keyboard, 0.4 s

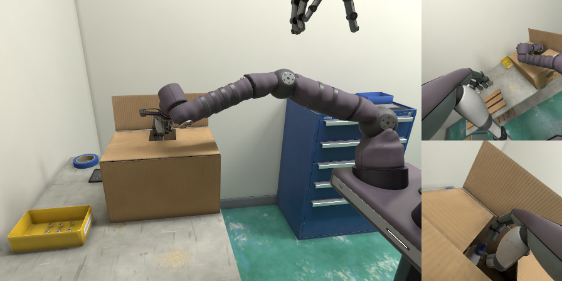R -198 409 978, -12 99 11, -33 -15 93, 35, tips 15 17 140, 24 67 141, 6 67 141, -9 32 70, -22 32 62. L 249 2 646, 0 100 0, 99 0 14, 114, tips 15 24 137, 21 -109 141, 4 -109 141, -13 -110 136, -28 -111 118. Camera 612, 0 38 92, 100 0 0

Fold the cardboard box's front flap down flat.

R> d8 r52 w3 q10
